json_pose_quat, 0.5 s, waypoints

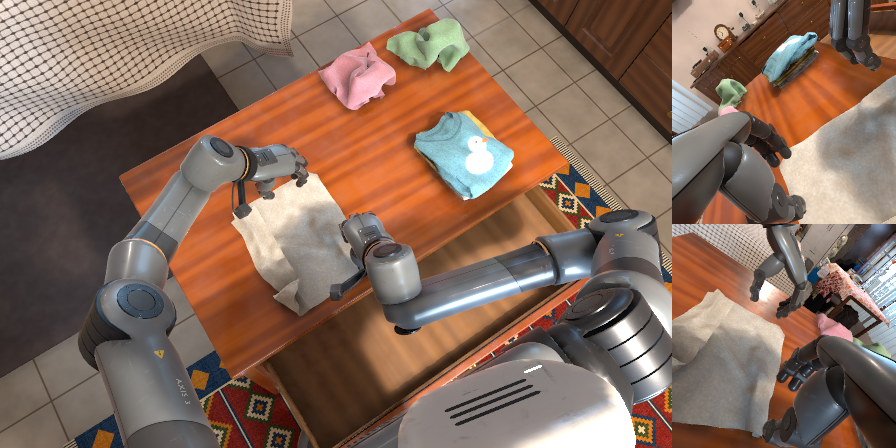R 409 -114 851, 0 0 -100, 98 -22 0, 45, tips 16 16 124, 26 77 125, 6 78 125, -15 78 121. L 606 -61 832, 0 -2 -100, -4 100 -2, 45, tips 17 -16 123, 26 -77 125, 6 -78 125, -15 -78 121. Base. Camera 143 74 1834, 32 -17 -93, -50 -87 -1
{"right": {"position": [0.409, -0.114, 0.851], "rotation": [0.002, 0.781, 0.625, 0.000], "gripper": 0.045, "thumb": [0.016, 0.016, 0.124], "index": [0.026, 0.077, 0.125], "middle": [0.006, 0.078, 0.125], "ring": [-0.015, 0.078, 0.121]}, "left": {"position": [0.606, -0.061, 0.832], "rotation": [0.002, -0.020, 1.000, -0.012], "gripper": 0.045, "thumb": [0.017, -0.016, 0.123], "index": [0.026, -0.077, 0.125], "middle": [0.006, -0.078, 0.125], "ring": [-0.015, -0.078, 0.121]}, "base": [0.000, 0.000, 0.000]}

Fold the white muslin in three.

{"right": {"position": [0.408, -0.085, 0.836], "rotation": [0.003, 0.932, 0.363, 0.002], "gripper": 0.047, "thumb": [0.016, 0.015, 0.124], "index": [0.026, 0.078, 0.125], "ring": [-0.015, 0.079, 0.121]}, "left": {"position": [0.612, -0.051, 0.824], "rotation": [0.000, -0.020, 1.000, -0.001], "gripper": 0.047, "thumb": [0.017, -0.015, 0.123], "index": [0.026, -0.078, 0.125]}}
